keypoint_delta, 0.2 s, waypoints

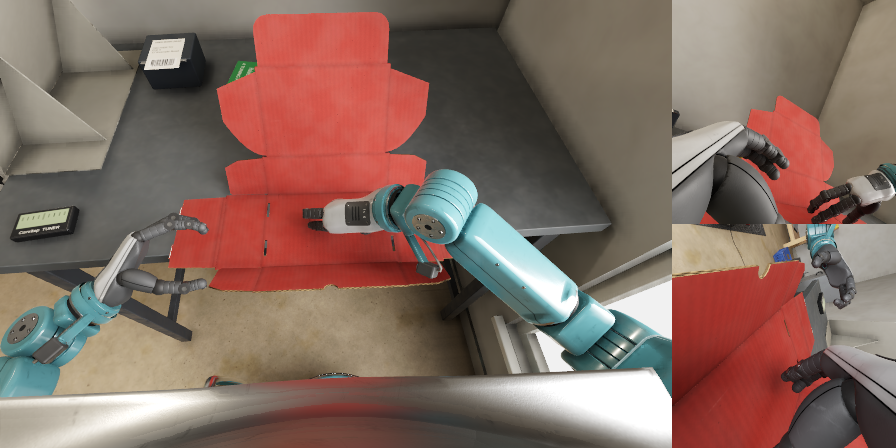R 14 491 297, -3 85 53, -100 -2 -3, 96, tips 18 -7 124, 25 105 125, 5 104 125. L -207 436 200, 98 18 12, 4 41 -91, 67, tips 15 -6 125, 21 -89 126, 4 -86 125. Base. Camera 1367, 0 86 50, 100 0 0

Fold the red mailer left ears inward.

R490491530502518465502519466t497498499i496499500 L513513450505494525495482507t500496500i500504500m500503500 B500500500
